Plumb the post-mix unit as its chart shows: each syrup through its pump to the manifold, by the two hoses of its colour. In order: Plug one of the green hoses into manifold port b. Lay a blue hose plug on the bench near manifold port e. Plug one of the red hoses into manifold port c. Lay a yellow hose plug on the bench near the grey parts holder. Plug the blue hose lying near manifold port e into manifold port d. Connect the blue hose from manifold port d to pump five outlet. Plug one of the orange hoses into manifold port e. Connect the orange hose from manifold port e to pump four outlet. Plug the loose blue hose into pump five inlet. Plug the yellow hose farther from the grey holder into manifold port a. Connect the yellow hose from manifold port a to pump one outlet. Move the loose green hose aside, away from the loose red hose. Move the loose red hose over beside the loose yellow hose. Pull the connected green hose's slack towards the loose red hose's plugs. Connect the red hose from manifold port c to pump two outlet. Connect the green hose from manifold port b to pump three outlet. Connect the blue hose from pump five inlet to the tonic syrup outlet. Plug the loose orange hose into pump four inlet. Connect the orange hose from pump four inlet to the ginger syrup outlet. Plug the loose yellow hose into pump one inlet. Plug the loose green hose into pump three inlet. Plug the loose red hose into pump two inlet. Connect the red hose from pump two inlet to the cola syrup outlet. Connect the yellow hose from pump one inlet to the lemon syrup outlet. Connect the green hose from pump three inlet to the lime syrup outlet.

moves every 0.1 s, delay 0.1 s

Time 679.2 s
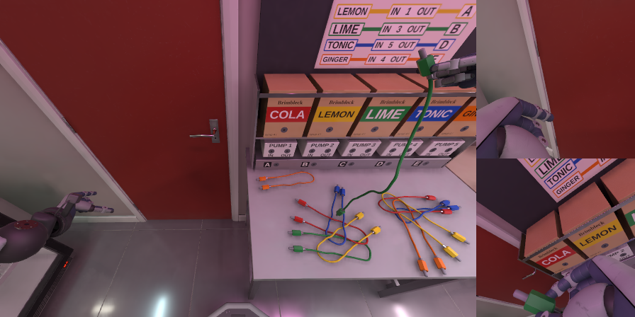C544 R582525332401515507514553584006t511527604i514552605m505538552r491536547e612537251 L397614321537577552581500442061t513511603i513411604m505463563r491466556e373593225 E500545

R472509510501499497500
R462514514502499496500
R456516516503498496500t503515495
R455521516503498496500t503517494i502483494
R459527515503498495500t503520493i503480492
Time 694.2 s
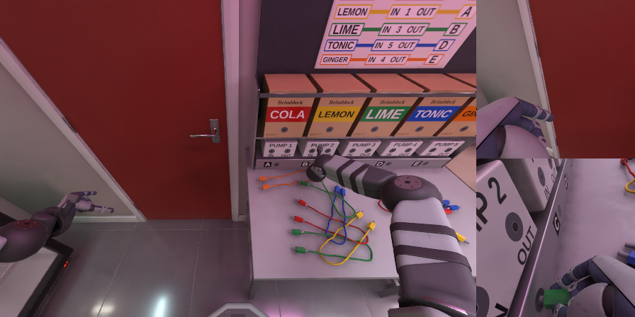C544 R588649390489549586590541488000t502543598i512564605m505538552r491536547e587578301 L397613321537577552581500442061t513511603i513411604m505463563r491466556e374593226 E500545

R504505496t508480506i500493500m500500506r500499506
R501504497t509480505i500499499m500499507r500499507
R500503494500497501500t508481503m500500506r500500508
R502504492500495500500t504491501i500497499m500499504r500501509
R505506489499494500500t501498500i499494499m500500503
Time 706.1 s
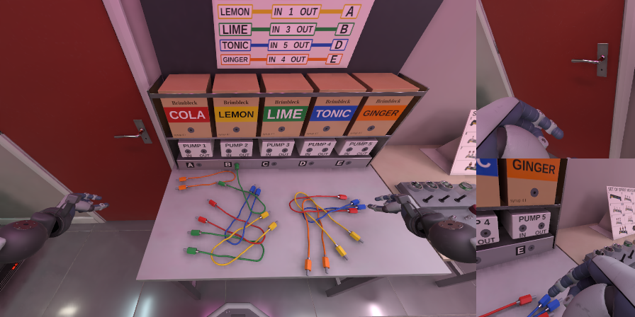C544 R601614320464577553582500557017t512519604i513560606m505537562r492534556e618593222 L397614321537577552581500442016t513480605i513441605m505463563r492466556e370593226 E500545

B501430499
B501430499
B500430499
B500432499
B500434499
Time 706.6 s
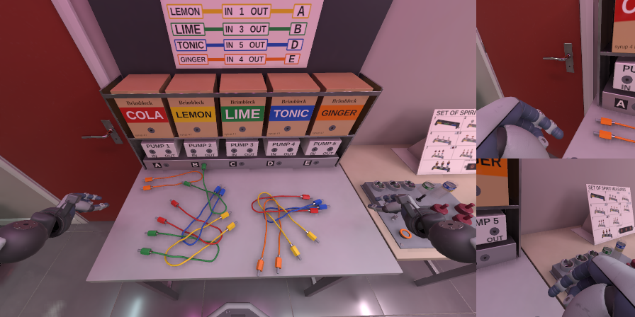C544 R601614320464577553582500557017t512519604i513560606m505537562r492534556e618593222 L397614321537577552581500442016t513480605i513441605m505463563r492466556e370593225 E500545

B500436499
B500437499
B501440499
B501442499
B500446500
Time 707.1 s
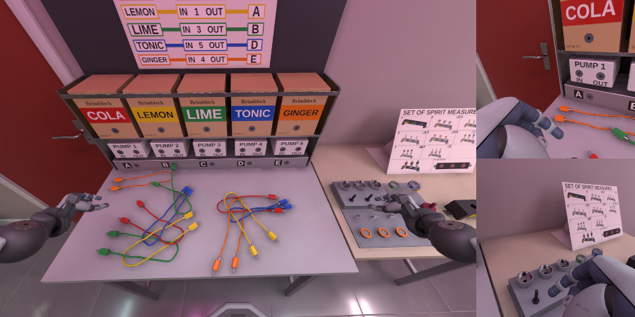C544 R601614320463577553582500557017t512519604i513560606m505537562r492534556e621593222 L397614321537577552581500442016t513480605i513441605m505463563r492466556e373593226 E500545

B500449500
B500452499
B500456499
B500461500
B501466500
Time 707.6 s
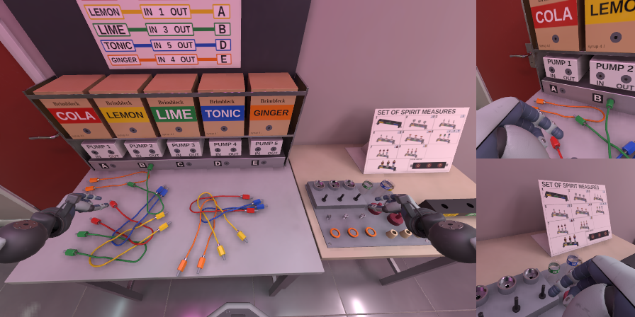C544 R601614320463577553582500557017t512519604i513560606m505537562r492534556e619593222 L397614321537577552581500442016t513480605i513441605m505463563r492466556e371593226 E500545

B501470499
B500474499
B500479500
B500484500
B500489500
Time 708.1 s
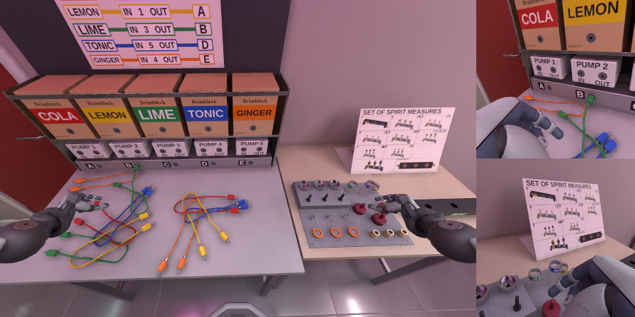C544 R601614320463577553582500557017t512519604i513560606m505537562r492534556e620593222 L397613321537577552581500442016t513480605i513441605m505463563r492466556e372593225 E500545

B500494500
hold
hold
hold
hold
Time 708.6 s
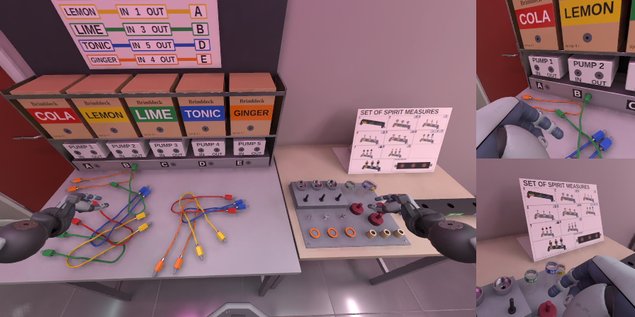C544 R601614320464577553582500557017t512519604i513560606m505537562r492534556e622593222 L397614321537577552581500442016t513480605i513441605m505463563r492466556e373593225 E500545

L501499499
hold
hold
hold
hold
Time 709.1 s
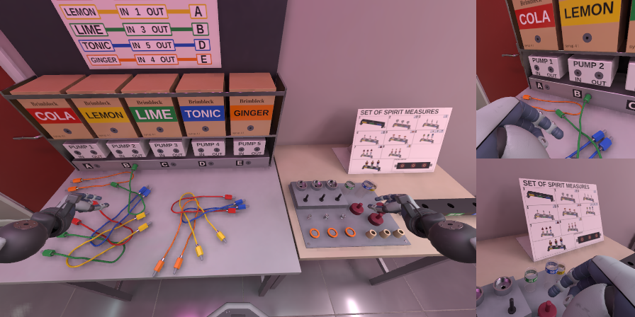C544 R601614320464577553582500557017t512519604i513560606m505537562r492534556e621593222 L397614321537577552581500442016t513480605i513441605m505463563r492466556e373593225 E500545

L501499500
L503497503501501500500
L507495506501502500500
L511493510501502500500
L515492514501503500500
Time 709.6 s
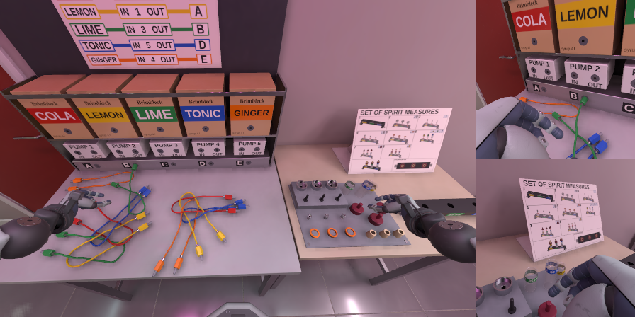C544 R601614320464577553582500557017t512519604i513560606m505537562r492534556e622593222 L399612324538576552580501440016t513480605i513441605m505463563r492466556e373592227 E500545

L519491517502505500500
L524491519502506500500
L530491520502506500500
L535492521501507499500
L541494521501508498500
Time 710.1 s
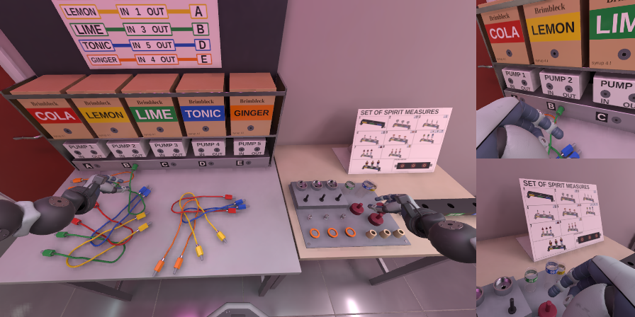C544 R601614320464577553582500557017t512519604i513560606m505537562r492534556e622593222 L412608334543575550574502433016t513480605i513441605m505463563r492466556e371579239 E500545

L546497520500509497500
L550501517500509497500e512470542
L553504514499509497500e516473543
L555508510498510496500e521473543
L555510506497510496500
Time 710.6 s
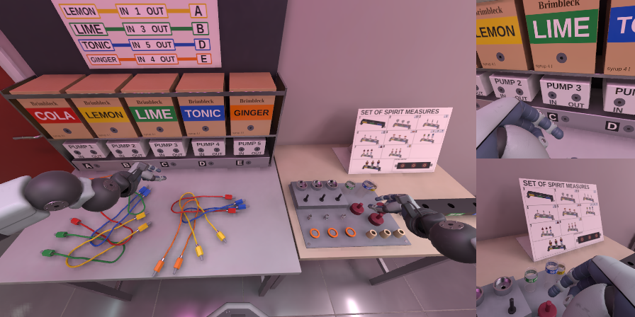C544 R601614320464577553582500557017t512519604i513560606m505537562r492534556e622593222 L436608342553573542563499423016t513480605i513441605m505463563r492466556e376561261 E500545

L555513501497509495500
L554516497496509495500e531483539
L551517494495508495500e532484535
L547516491495508496500e532488531
L542516489495507496500e530493527
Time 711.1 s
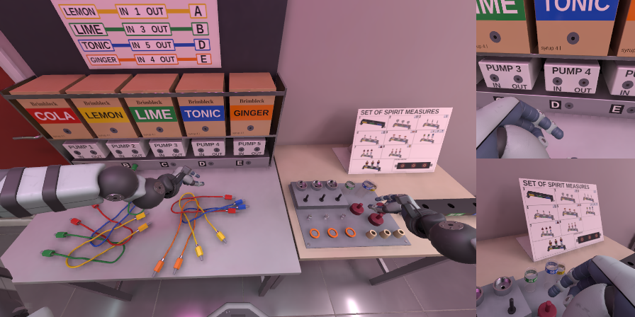C544 R601614320464577553582500557017t512519604i513560606m505537562r492534556e621593222 L468617342566571525548486413016t513480605i513441605m505463563r492466556e391550282 E500545

L536515488496506496500e528495523
L530514488496505497500e525497519
L524511489496504498500e521498515
L518509490497503498500e516499511
L511506493498502499500e510500507
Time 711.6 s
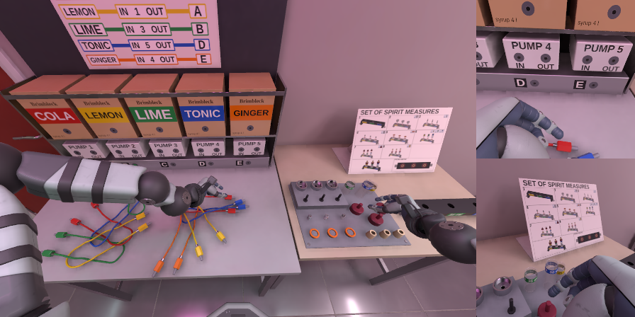C544 R601614319464577553582500557017t512519604i513560606m505537562r492534556e621593221 L485624336571569514539478411016t513480605i513441605m505463563r492466556e406547293 E500545

L505503496499501499500e505500503
hold
hold
hold
hold
hold
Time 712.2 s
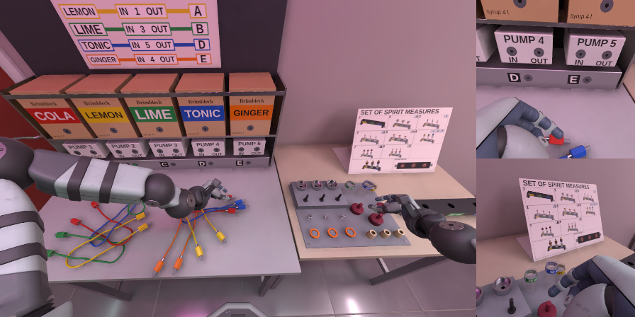C544 R601614319463577553582500557017t512519604i513560606m505537562r492534556e621593222 L488626335573568511537475410016t513480605i513441605m505463563r492466556e409547295 E500545

hold
L498499499
hold
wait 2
L499513501
L499528504
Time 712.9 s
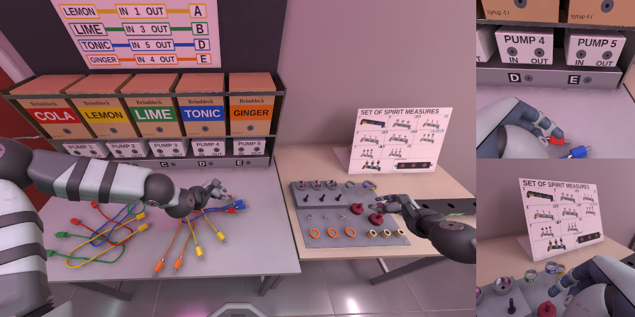C544 R601614320463577553582500557017t512519604i513560606m505537562r492534556e621593222 L488626335573568511537476410016t513480605i513441605m505463563r492466556e408547295 E500545

L498540506
L498544506501501500500
L498538504
L498526502
L499512500
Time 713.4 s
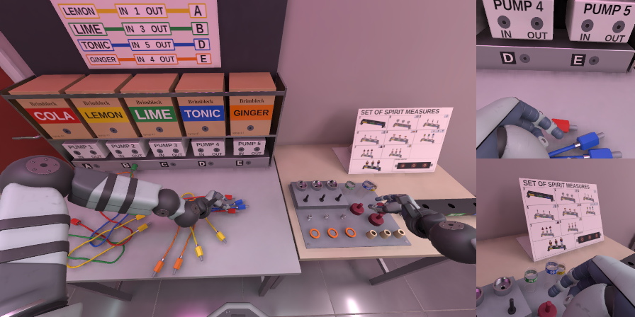C544 R601614319464577553582500557017t512519604i513560606m505537562r492534556e621593221 L488646337572568511536476410016t513480605i513441605m505463563r492466556e409562300 E500545

hold
hold
L499500499
L499500500
L499500500501500500500t500496500i500502500
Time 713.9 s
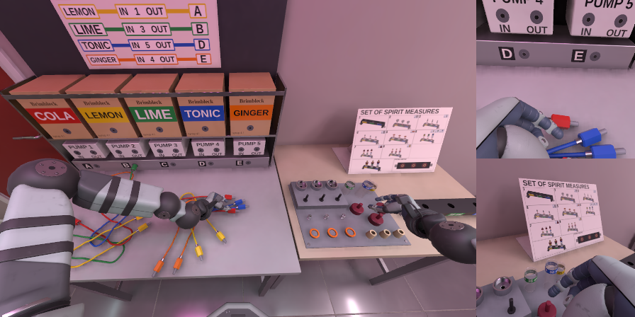C544 R601614319463577553582500557017t512519604i513560606m505537562r492534556e621593221 L488648338572568511536476410016t513480605i513441605m505463563r492466556e409564301 E500545

L502501503505500502500t500493500i500505500
L505505507510500505500t500494500i500506500
L507509511513500506500t500495499i500505499
L508513512514501506500t502481493i503519493m500500498r500500498
L505515508510500504500t499500500i500501500m500499500r500501500
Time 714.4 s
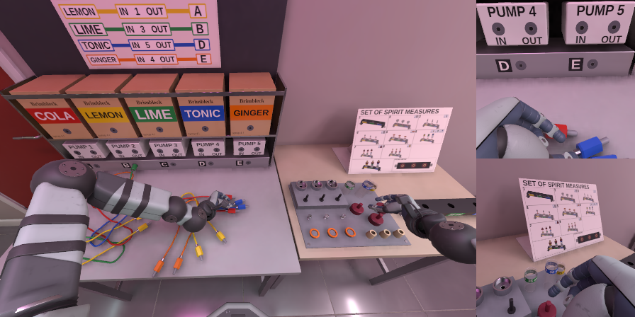C544 R601614319463577553582500557017t512519604i513560606m505537562r492534556e621593222 L490651342568570521537493407005t513473604i513448605m505463562r492466555e414568304 E500545

L501515502505500502500t499504501m500500501r500500501
L499512498m500500501r500500501
L500510496500500500500t500506501i499495501
L503506498496500498500t500507500i500494500
L506503499491500497500t499511500i500492500
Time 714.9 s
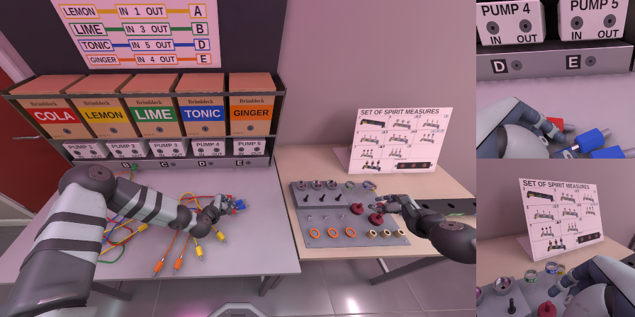C544 R601614319464577553582500557017t512519604i513560606m505537562r492534556e621593222 L492658344566571526537500407004t514472604i513447605m505463563r492466556e420574307 E500545

L507502502488500495500t498512500
L507500505487500494500t499510500e495502499
L505501505489500496500t499506500i499497500
L502502503492500498500t500500501
L501502501496500499500t500497501i499495501
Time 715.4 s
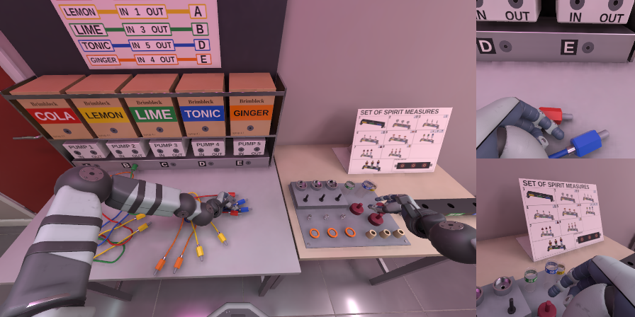C544 R601614320463577553582500557017t512519604i513560606m505537562r492534556e621593222 L495658346571569512536478409020t512486604i513443604m505463563r492466556e418574306 E500545

Lt500496500
Li498493502
Li498492502
L500503499i498491501
Lt500499500i498496501
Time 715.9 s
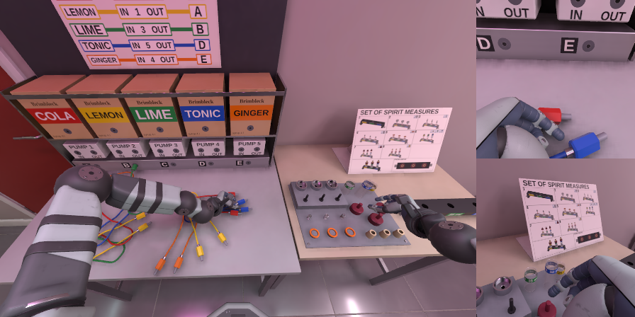C544 R601614320463577553582500557017t512519604i513560606m505537562r492534556e621593222 L496658346572569511536476410016t512482604i513443605m505463562r492466556e418574306 E500545

Lt500496500i499502500
Lt500492500i499503500
Lt500495500i500503500
Lt500496500i500503501
Lt500496500
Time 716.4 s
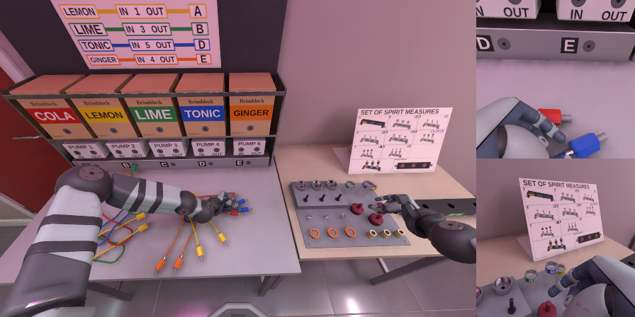C544 R601614320463577553582500557017t512519604i513560606m505537562r492534556e621593221 L496659346572569511536476410008t513476604i513448604m505463562r492466556e418574306 E500545

Lt500496500i500501501
Lt500497499i500502499
Lt501488496i502512496m500500498r500500498
L499497498t502480493i503519492m500500497
L499489499t503476490i504522489r500500497
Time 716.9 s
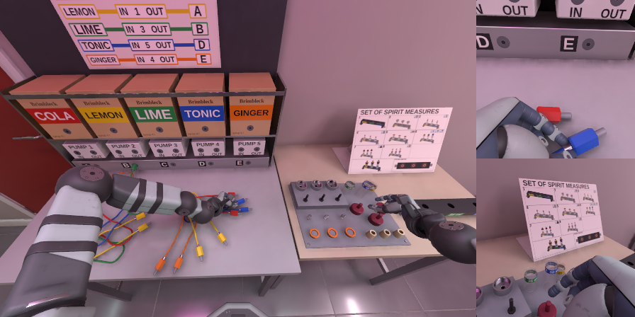C544 R601614319463577553582500557017t512519604i513560606m505537562r492534556e621593221 L496659345572569510536476410000t513471604i514454604m505463561r492466555e418574306 E500545

L498479500500499499500t501482493i502515493m500500497
L498473499t500491497i501508497r500500498
L498465499499498498500t500495499i500504499m500500497r500500498
L498459499497497496500t500497499i498503499r500500498
L498456499496497495500t500497499i499502499m500500497r500500498
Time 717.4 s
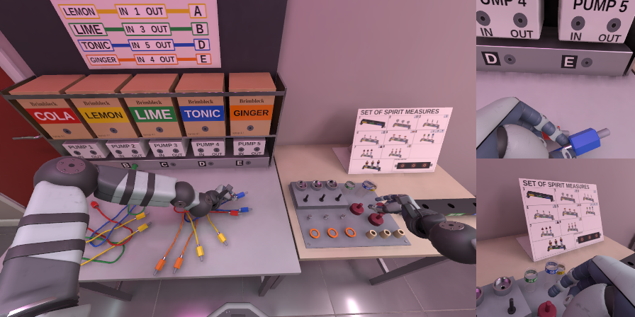C544 R601614319463577553582500557017t512519604i513560606m505537562r492534556e621593221 L495645346573567511537474411000t513471604i515454605m505463557r492466551e416566304 E500545

L496456498496497495500m500500499r500499499
L494456497495496495500
L492456496495496494500m500500501
L490456495495496493500t501497500i500503500r500500501e484481483
L490457494495495493500m500500501e483483482
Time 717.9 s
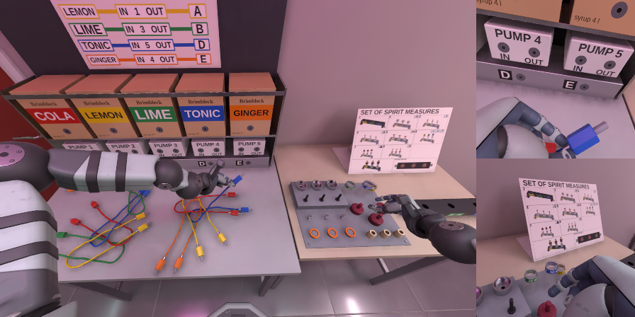C544 R601614319463577553582500557017t512519604i513560606m505537562r492534556e621593221 L493621345579560511540462417000t512471604i514453605m505463556r492465550e410551298 E500545

L489457494495495493500t501498500m500500501
L490457494495495493500
L490457495495495494500m500500502r500500501
L490457495495495494500i500502499
L490457495495495493500m500500502r500500502
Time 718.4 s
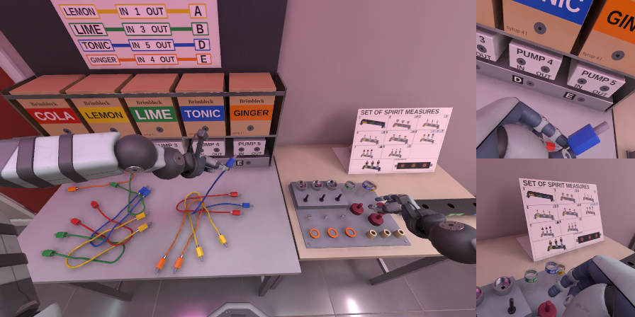C544 R601614319463577553582500557017t512519604i513560606m505537562r492534556e621593221 L488601343584552513542451424000t512471604i513453606m505463557r492465551e402542287 E500545

L490458494495495493500
L489458494495495493500t500501500i499497500m500500502r500501504
L489457495495495493500t500502501i499495501
L490457495496494493500m500500502e494493486
L490458494496494493500e496493487
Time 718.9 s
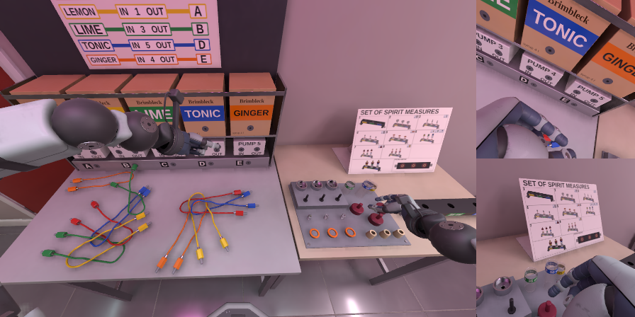C544 R601614320463577553582500557017t512519604i513560606m505537562r492534556e621593222 L483575341589541518542437435001t512471604i513451605m505463561r492466555e396535277 E500545

L490458494495494493500m500500501e498492487
L490457494495494494500m500500501e500490488
L490457494496494494500
L491457494496494493500
L490457494496494493500
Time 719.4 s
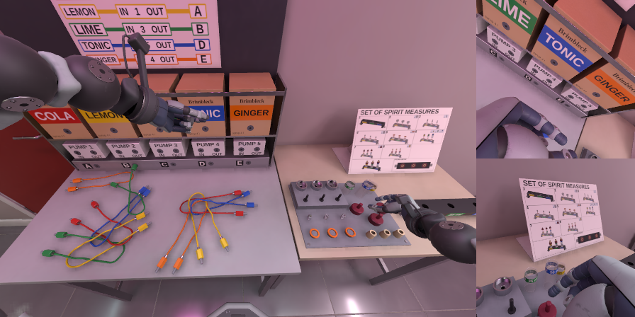C544 R601614320463577553582500557017t512519604i513560606m505537562r492534556e621593222 L478552338591532526541427446002t512471605i513450606m505463562r492466556e395531270 E500545

L490457494496494493500
L490457494496494493500
L490458494496494493500
L492466495496495495500
L494475496497496496500
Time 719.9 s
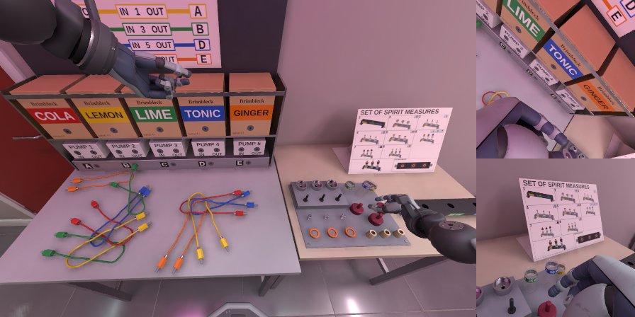C544 R601614320463577553582500557017t512519604i513560606m505537562r492534556e621593222 L473529336591523534537418456002t512471605i513450606m505463562r492466556e398524264 E500545

L497486497
hold
hold
hold
L503504500502504502500t500502500i500499500
L508511502504509505500t500505500i499495500
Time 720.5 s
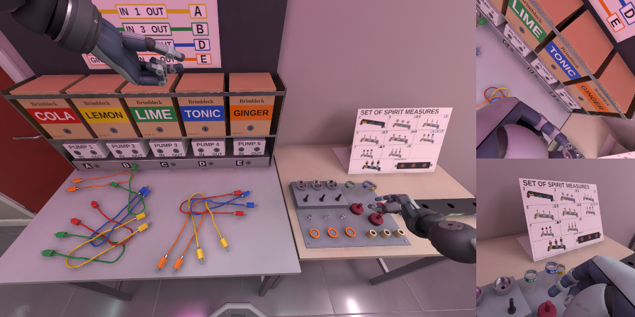C544 R601614320463577553582500557017t512519604i513560606m505537562r492534556e621593222 L472524336591521535536416459002t512471605i513450606m505463562r492466556e401521262 E500545

L512523503506512508500t500508500i499492500
L513534504507514509500t500508500i500492500
L511545504506514508500
L509553503506513507500
L508556502506512506500e488523516
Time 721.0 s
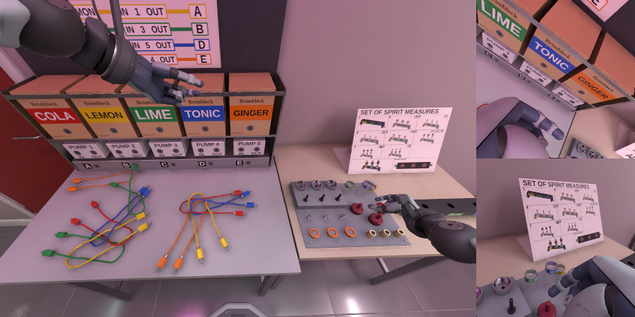C544 R601614320463577553582500557017t512519604i513560606m505537562r492534556e621593222 L478539337593531518535426443015t512480605i513442606m505463562r492466556e398525267 E500545

L508557502506512506500
L509557502506511506500
L509557502507511506500
L509557502507511506500
L508557502507511506500
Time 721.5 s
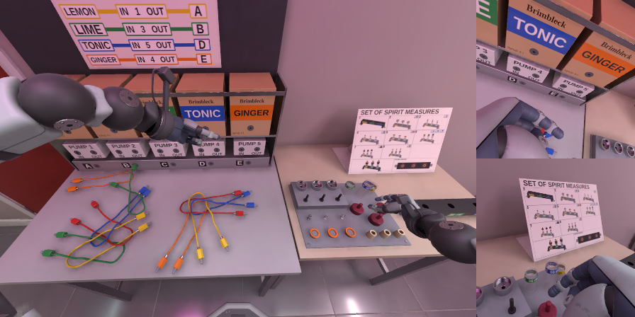C544 R601614320463577553582500557017t512519604i513560606m505537562r492534556e621593222 L484570338591541501529437428016t512481605i513441606m505463562r492466556e394536275 E500545

L509557502507510506500
L509557502507510506500e505523522
L509557502507510505500
L508557501507510505500
L508557501507510505500
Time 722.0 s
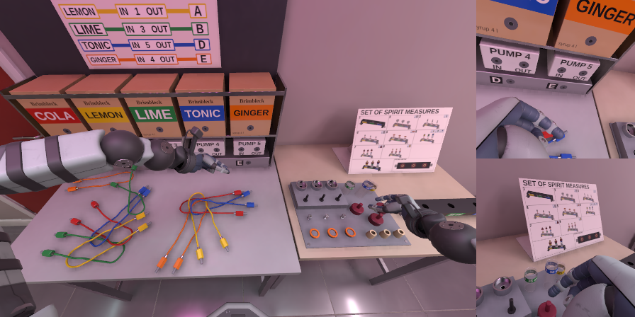C544 R601614320463577553582500557017t512519604i513560606m505537562r492534556e621593222 L489602339585551489519450415016t512481605i513441606m505463562r492466556e396547286 E500545

L509556502508510505500
L509555502508510505500
L508552501508510504500
L508548501509511504500e512530515
L508543501510511504500e512530513
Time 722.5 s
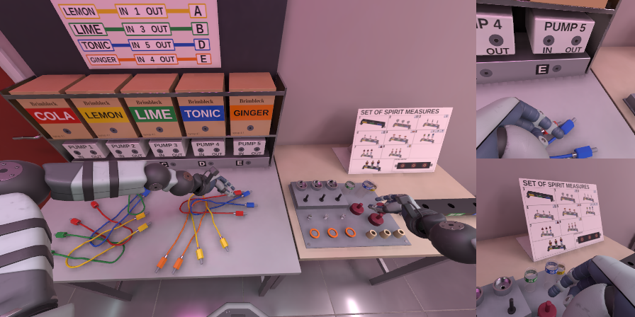C544 R601614319464577553582500557017t512519604i513560606m505537562r492534556e621593221 L493630340578560482507462408016t512481605i513441606m505463562r492466556e403562296 E500545

L506532500508509504500
L503521500506506503500
L501510500
L500503499501501500500
hold
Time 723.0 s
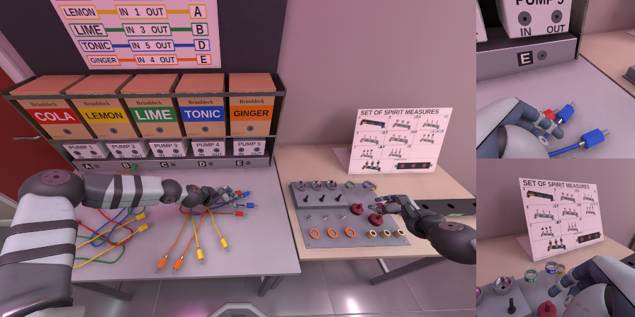C544 R601615319463577553582500557017t512519604i513560606m505537562r492534556e621593221 L497649341571567479494476403016t512481605i513441606m505463562r492466556e408572301 E500545

hold
L503500499505499500500
L508500500511499499500
L512501499515499499500
L514503499518498500500
